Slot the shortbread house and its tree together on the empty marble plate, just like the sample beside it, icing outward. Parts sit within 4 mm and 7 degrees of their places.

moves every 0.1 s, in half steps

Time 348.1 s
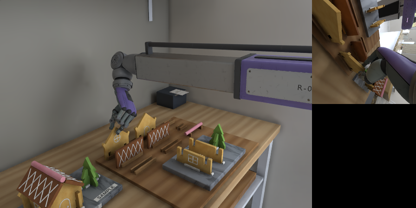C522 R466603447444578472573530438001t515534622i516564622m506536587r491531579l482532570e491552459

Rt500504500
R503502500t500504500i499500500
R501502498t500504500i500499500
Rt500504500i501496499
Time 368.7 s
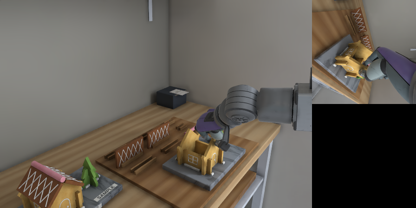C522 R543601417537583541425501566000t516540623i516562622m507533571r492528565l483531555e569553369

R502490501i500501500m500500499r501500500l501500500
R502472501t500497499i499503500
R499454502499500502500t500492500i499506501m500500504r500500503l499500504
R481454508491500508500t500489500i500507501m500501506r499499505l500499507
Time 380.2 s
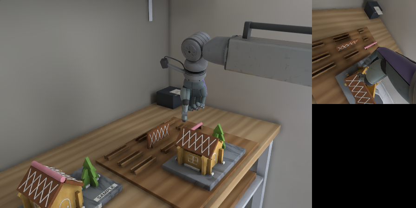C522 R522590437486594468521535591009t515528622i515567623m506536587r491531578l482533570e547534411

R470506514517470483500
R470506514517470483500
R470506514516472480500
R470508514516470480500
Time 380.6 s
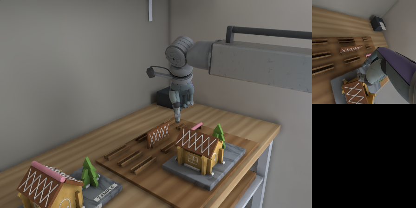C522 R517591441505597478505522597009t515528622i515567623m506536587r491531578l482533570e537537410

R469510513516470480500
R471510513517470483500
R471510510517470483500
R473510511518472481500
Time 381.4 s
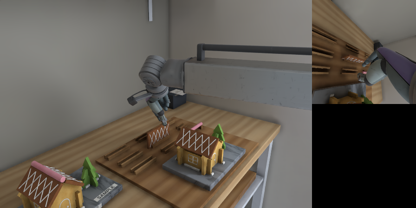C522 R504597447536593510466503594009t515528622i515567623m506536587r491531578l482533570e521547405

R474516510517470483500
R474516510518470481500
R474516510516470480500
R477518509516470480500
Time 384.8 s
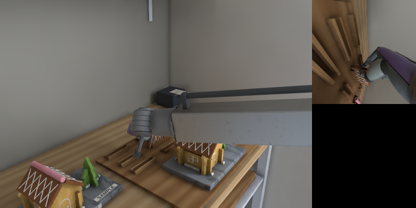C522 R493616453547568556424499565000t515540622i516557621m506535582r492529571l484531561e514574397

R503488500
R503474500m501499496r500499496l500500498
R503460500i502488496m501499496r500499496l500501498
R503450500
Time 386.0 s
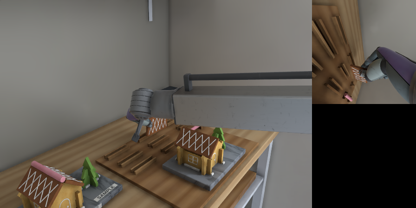C522 R493603453547568556424499565000t515540622i516558621m507533572r492529564l483531557e515563397

B491496500
B478491500
B465486500
B462484500
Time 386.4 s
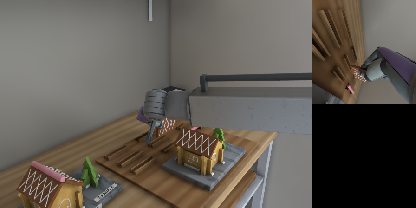C522 R505603449547568556424499565000t515540622i516558621m507533571r492529564l483531557e524562394

R503498500 B467486500
B481492500
hold
hold
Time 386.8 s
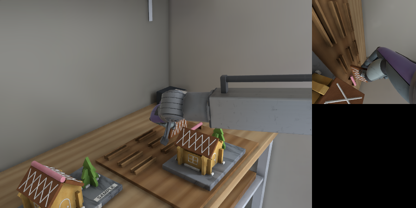C522 R512603447547568556424499565000t515540622i516558621m507533571r492529564l483531557e533563391

hold
hold
hold
R506480499500494497500
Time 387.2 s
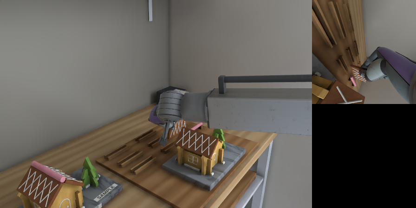C522 R511603447547568556424499565000t515540622i516558621m507533571r492529564l483531557e533563391

R508462496497488495500
R515446491495480491500
R521442486494474488500
R530446483495470483500
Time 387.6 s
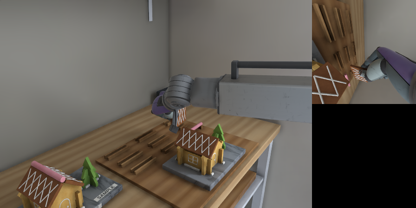C522 R514593445543566561415508552000t515540622i516558621m507533571r492529564l483531557e538554391

R534450481495468483500
R538458479497468482500t502517493i502488496m500500499
R539464478497466482500
R539470475498466480500
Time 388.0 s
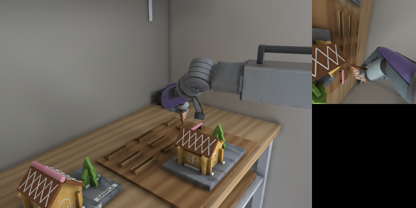C522 R521585441536563569407520530000t515541622i516559622m507533571r492529564l483531557e550545388

R539474475498468480500
R540476476500468482500
R542482477500466482500
R543484476502466481500
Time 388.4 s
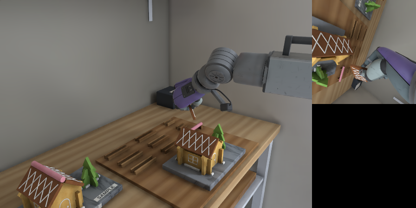C522 R528580436527559577406533507000t515541622i516559622m507533571r492529564l483531557e561540386

R541486474504466480500
R541490474505468481500
R540494476507468482500
R541498474507468482500
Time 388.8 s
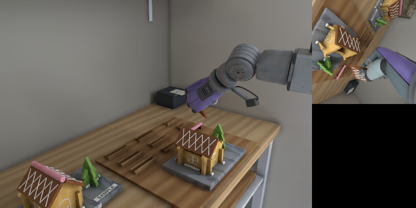C522 R536579431515552584412546487000t515541622i516559622m507533570r492529564l483531557e572538382

R540500476507468482500
R542504477508466484500
R542506477508466484500
R540512476510468485500
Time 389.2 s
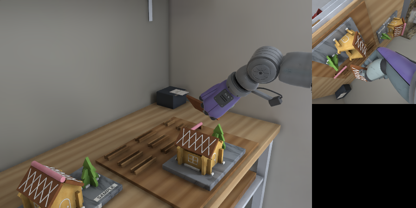C522 R544580426499546589424557470000t515541622i516559622m507533570r492529564l483531557e583538378

R539516478511468486500
R538524479513466485500
R535530482514468486500
R530540486512470489500
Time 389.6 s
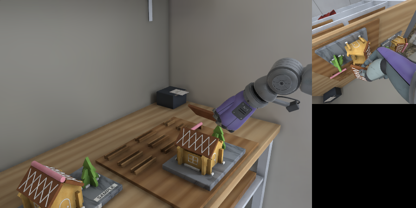C522 R550585422483538591438568460000t514541622i516559622m507533570r492529564l483531557e593543374

R524544489510474490500
R516540493508482494500
R508530496505490497500
R503516500501494498500
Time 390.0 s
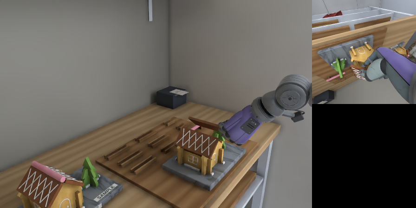C522 R552593420473534590446572457000t514541622i516559622m507533570r492529564l483531557e598550373

hold
hold
hold
Rt503515493i502486496
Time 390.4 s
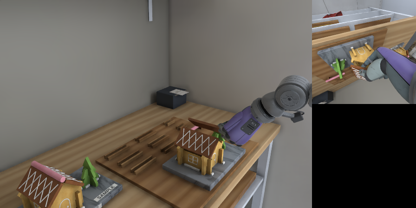C522 R552593420473535590447572456000t514541622i516559622m507533570r492529564l483531557e598551373

hold
hold
hold
hold
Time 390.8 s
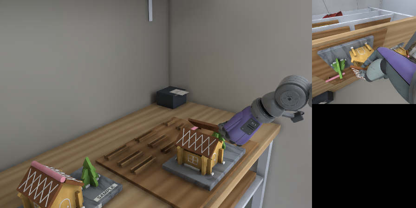C522 R552593420473535590447572456000t514540622i516557621m507533570r492529564l483531557e598551373

hold
R502500501
Rt504517493i502488497
hold
hold
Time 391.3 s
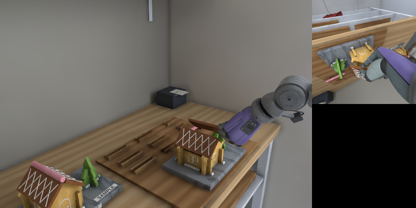C522 R552593421473535590447572456000t515540622i517557621m507533570r492529564l483531557e598551374

R497506497500502503500
R491516492502504507500
R488522490502506507500
R488522490501504506500
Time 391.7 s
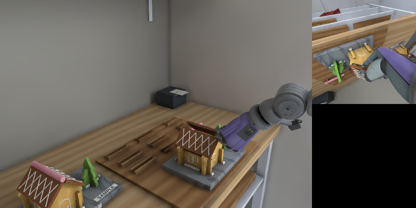C522 R550597419474533591443570458000t515540622i517557621m507533570r492529564l483531557e597554372

R491520492500502503500
R495516496
hold
R501502498
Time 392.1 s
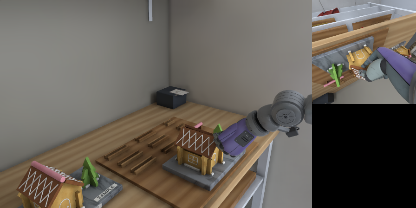C522 R549600418475533591442570459000t515540622i517557621m507533570r492529564l483531557e595557371

hold
hold
hold
R500498503t502509497i501494499
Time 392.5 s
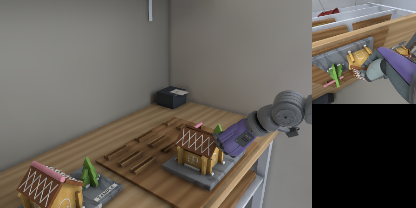C522 R549600418475533591442570459000t515540622i517557621m507533570r492529564l483531557e596557371

Rt501500500i501500500r500500499
Rt500499500i500501500r500499500
Rr499500500
R503500500t500500499i499501500r500501500
Rt500500499r500501500
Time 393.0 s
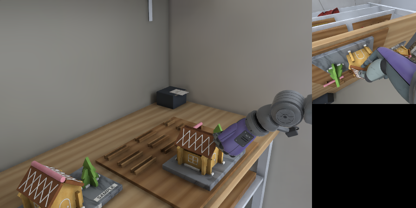C522 R548600418475533591442570459000t515537623i517559622m507533570r492529565l483531557e595557371

R505498497498502499500t500495499i499505501m500500501
R509498495t501491499i499509501m500501508r500500505l499501504
R512498492495506496500t501488499i499511501m500501511r500499506l499500506
R514498489491510495500t500490500i499509501m500501506r499501510l500500510
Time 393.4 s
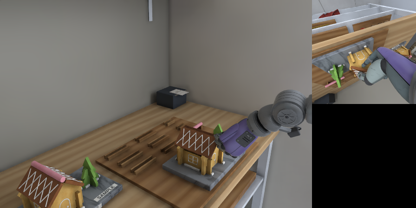C522 R550600417477534591442570459005t515530622i516567623m507533577r492529569l482532560e596557370

R517496485489514494500i500505500m500500506r499502508l500501507
R520492482489514491500i500502500m500501505l500501506
R516474487492510494500
R511454493496506499500m500501503r500501501l500500504
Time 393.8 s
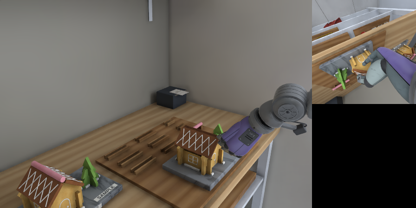C522 R553598414487542590442570459014t515524622i515571623m507534583r491531577l482532568e595553368

R506436502494508511500m500501502l500500502
R501430511488516521500m500501502
R499438523484522526500m500501502l500500501
R496456530483524525500t500501500m500501502
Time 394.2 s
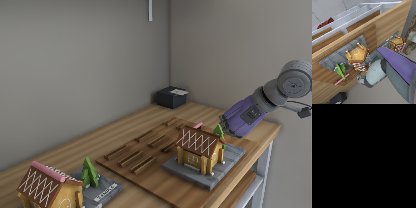C522 R554585416490547588430560460015t515523622i515572623m507535586r491532578l482532570e597542370

R494470536479524522500
R491482539478524521500
R491490542476524519500
R493496543476524519500
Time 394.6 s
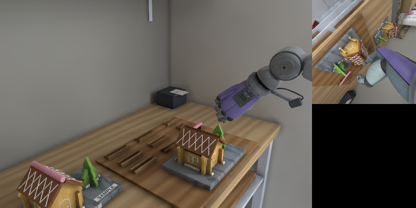C522 R552582423497560580416542466014t515524622i515572623m507536587r491532578l482532570e595538380

R495498545475524518500
R492502545476524517500
R490506546475524515500
R492510548475524515500
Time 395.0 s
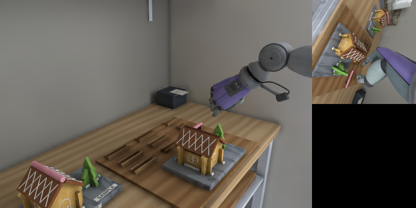C522 R550583432502573568407526475014t515524622i515572623m507536587r491532578l482532570e593537391

R494512549473524517500
R492514548473524517500
R492516548473524514500
R492518551473524514500
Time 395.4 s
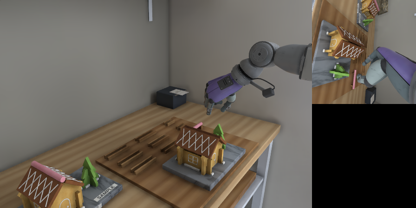C522 R548586441504584554402513487014t515524622i515572623m507536587r491532578l482532570e591539405

R492520551473524514500
R494520549473524514500
R492520548473522514500
R494522549473522514500
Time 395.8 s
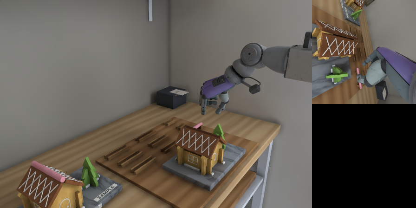C522 R546591452503594533400501504014t515524622i515572623m507536587r491532578l482532570e590542418

R494526549473522514500
R494526549473524514500
R492526548471524513500
R494526549471522513500
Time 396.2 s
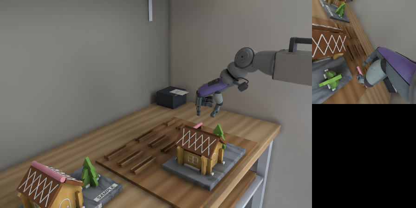C522 R544597461497599513403494522014t515524622i515572623m507536587r491532578l482532570e589548432

R494528549470522514500
R494528549470522514500
R493530546471522513500
R495530545471522513500
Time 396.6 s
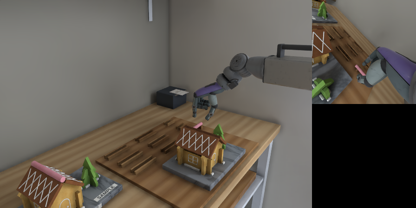C522 R542603469489599495407492536014t515524622i515572623m507536587r491532578l482532570e589555446

R496530543471522513500
R496530543470522512500
R497530542470522512500
R497528539471522513500
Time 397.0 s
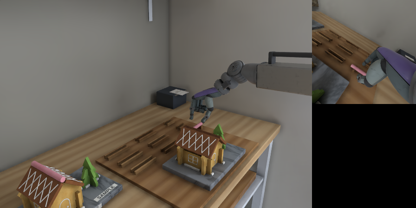C522 R541610478479595476415494552014t515524622i515572623m507536587r491532578l482532570e590563459

R498526532473518511500
R500522526476516511500
R501514514482512509500
R501506506489508504500
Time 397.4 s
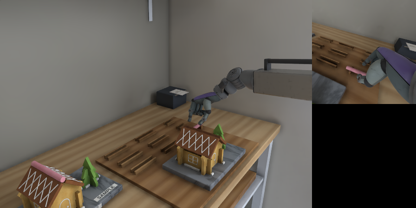C522 R539615484467587462422499563014t515524622i515572623m507536587r491532578l482532570e592570467

R502502501496504502500
R501498498499502502500
R501498498
hold
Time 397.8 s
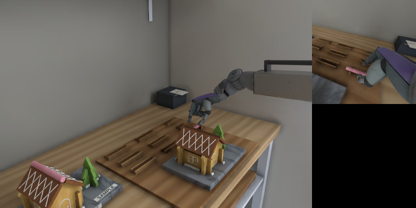C522 R539616484465585460424500565014t515524622i515572623m507536587r491532578l482532570e592571467

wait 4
R501496498
hold
hold
hold
R503512497t500503500i499496500
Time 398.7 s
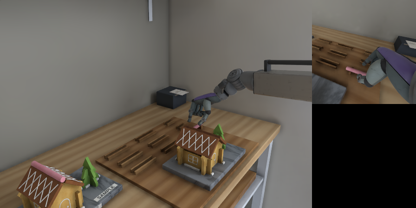C522 R539615484465585460424500565014t515524622i515572623m507536587r491532578l482532570e592571467

R503526497t500505500i500494499
R500528497500498500500i500494499
R500520497t500504500i501495499
R501512498t500504500i500500501
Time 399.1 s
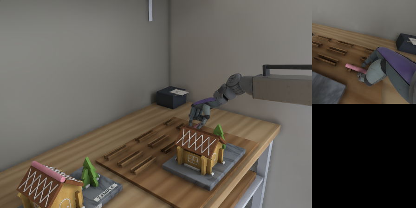C522 R539621484465585460424500565006t515529622i515565622m507536587r491532578l482532570e592575467

R504506498t500504500
Rt500504500
R501500498t500504500i500497500
R500500500t500504500i501495499
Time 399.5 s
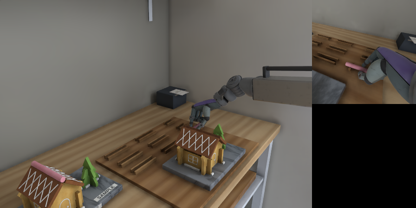C522 R539622484465585460424500565002t515534622i515566623m507536587r491532578l482532570e592576467

R501502498t500504500
R501500498t500503500
Rt500501499i499503500
Rt501505498i500499500m500500498r500499498l501500499
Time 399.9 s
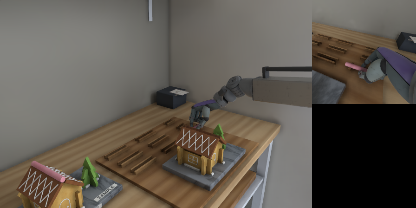C522 R539622484466585460424500565000t515536622i516563622m507536587r491532578l482532570e592577467

Rt501509496i501493499m500498496r500499496l502499496
Rm500498496
Rm500498496r500499496l502499496
Rt500509497i501491498m500498496r500499496l501499496
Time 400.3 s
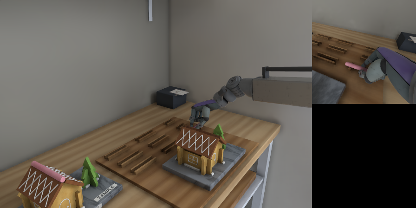C522 R539622484466585460424500565000t516538621i516563622m507534584r492531575l483531566e592577467

Ri501491498m500498496r500499496l501499496
R501496498m500499496r500499496l501499496
R501486498500502500500m500499496r500499496l501500497
R503472497500504500500m500499496r500499496
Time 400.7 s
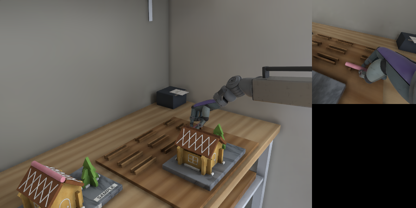C522 R539622484465585460424500565000t516538621i516562622m507533579r492529570l484530561e592576467

R502462488500514500500m500499496r500499496l500501498
R502462476500526500500m500499496r500499496
R500460462500534500500m500499496r500500496l500501498
R499460450500538500500
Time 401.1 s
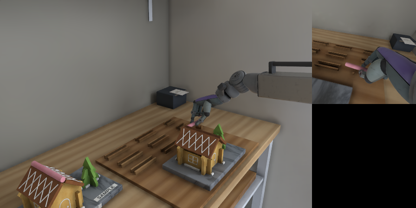C522 R539615481461585464433500574000t515538621i516562622m507532575r492528567l483530559e593569456

R499460445500538500500t501509497m500500497r500500497
R498460442500538500500
R500458440500540500500
R498458439500538500500m500501498r500500498
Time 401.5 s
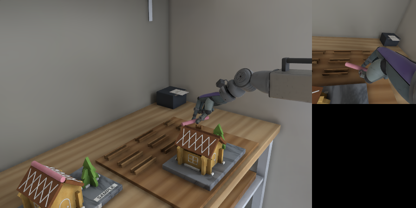C522 R538607470453585476456500590000t515538621i516562622m507532572r492528565l483531557e591562435

R497458438500538500500
R495460437500540500500
R497462438500538500500
R498462436500538500500
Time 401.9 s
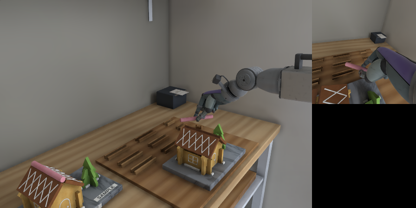C522 R537598456448585492485500599000t515539621i516562622m507533570r492528564l483531557e588555415

R498464436500540500500
R497466438500540500500
R495468439500540500500
R495470439498538499500
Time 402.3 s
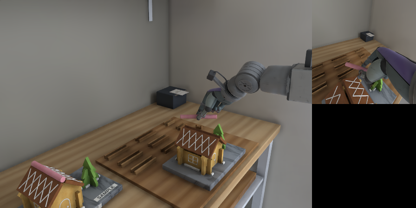C522 R536591444447585508514500599000t515539621i516562622m507533570r492528564l483531557e581549396

R497472441498538499500
R497476441500540500500
R496482442500540500500
R495488447498540499500
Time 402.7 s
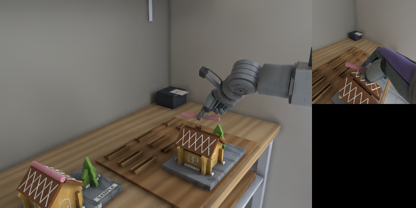C522 R535587433451585520537499593000t515539621i516562622m507533570r492528564l483531557e573545381

R497496453498538499500
R497506459500534500500
R498514470500526500500
R500518484498518499500
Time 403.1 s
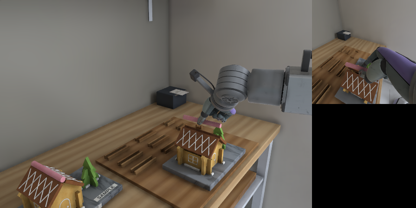C522 R534587424458584533561499579000t515539621i516562622m507533570r492528564l483531557e564546372

R501516496498512499500
hold
hold
hold
hold
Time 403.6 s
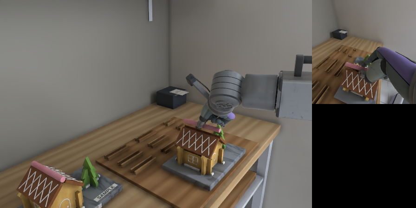C522 R534589423460585535565499576000t515539621i516562622m507533570r492528564l483531557e562547372

hold
hold
hold
R503500503
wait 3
R504508501500502503500
